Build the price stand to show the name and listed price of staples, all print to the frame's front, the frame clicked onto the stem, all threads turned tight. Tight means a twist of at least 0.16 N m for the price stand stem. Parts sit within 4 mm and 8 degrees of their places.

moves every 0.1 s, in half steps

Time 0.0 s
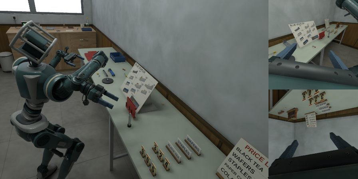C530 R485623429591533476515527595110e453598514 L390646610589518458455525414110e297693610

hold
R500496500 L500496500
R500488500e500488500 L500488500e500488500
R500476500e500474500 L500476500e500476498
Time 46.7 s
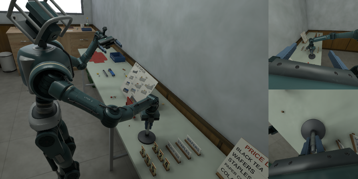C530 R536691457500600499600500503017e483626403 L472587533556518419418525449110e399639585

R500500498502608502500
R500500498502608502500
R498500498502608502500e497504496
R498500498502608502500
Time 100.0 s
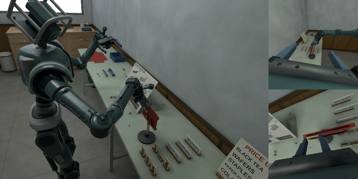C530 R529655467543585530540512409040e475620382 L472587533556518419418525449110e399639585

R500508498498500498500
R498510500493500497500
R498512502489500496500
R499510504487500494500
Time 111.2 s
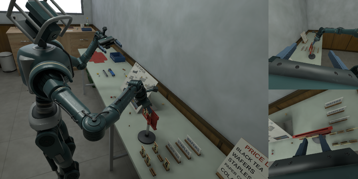C530 R532651453542586530540512409040e470615373 L472587533556518419418525449110e399639585

R504506501
R507508503502500498500
R507510505
R507508503
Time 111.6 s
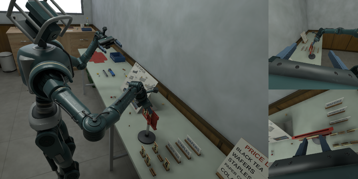C530 R533652454542585530540512409040e470615373 L472587533556518419418525449110e399639585

R507508503
R504506501
R502506500
R502506500
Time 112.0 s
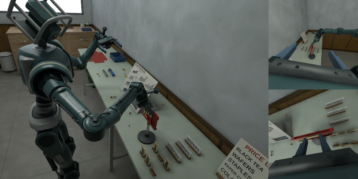C530 R534654454542585530540512409040e471616374 L472587533556518419418525449110e399639585

R502506500
R502506498
R502506498
R502506498
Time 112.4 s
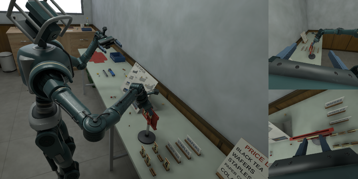C530 R534655454542585530540512409040e470616373 L472587533556518419418525449110e399639585

R500508500498502498500
R498510502493502497500
R498510502489500496500
R499510504487500496500
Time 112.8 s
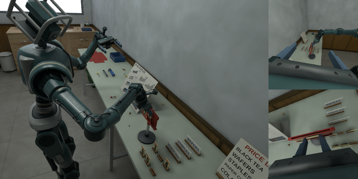C530 R534657454545586526540507409040e471617375 L472587533556518419418525449110e399639585

R499510504487500494500
R499510504489500494500e510498512
R498510502493500497500
R500510502
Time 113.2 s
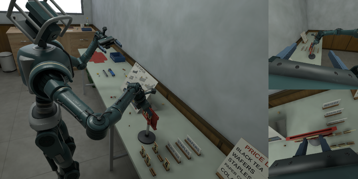C530 R534658455547586520540500408040e473617377 L472587533556518419418525449110e399639585

R500512500
R500512500
R500512500
R500512500
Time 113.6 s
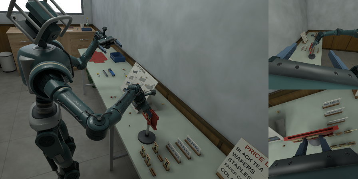C530 R534661455547586520540500408040e473618377 L472587533556518419418525449110e399639585

R500512500
R500512500500500500507
hold
hold
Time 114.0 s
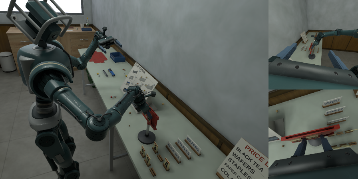C530 R534663455547586520540500408047e472619377 L472587533556518419418525449110e399639585

hold
hold
hold
hold
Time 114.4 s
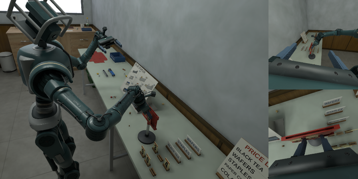C530 R534663455547586520540500408047e472619377 L472587533556518419418525449110e399639585

hold
hold
R493496497
R487492494
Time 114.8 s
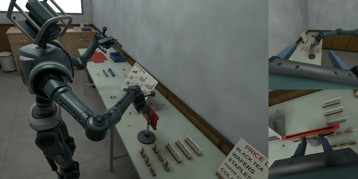C530 R533662455547586520540500408047e472619377 L472587533556518419418525449110e399639585

R475488488
R466484480
R465490466498500500500
R473502452498500502500
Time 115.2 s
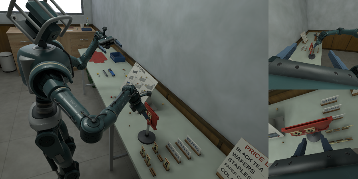C530 R527660449547586520540499408047e469616371 L472587533556518419418525449110e399639585

R487522437499500504500
R501538425499500504500
R510550419499500504500
R513552416499500504500
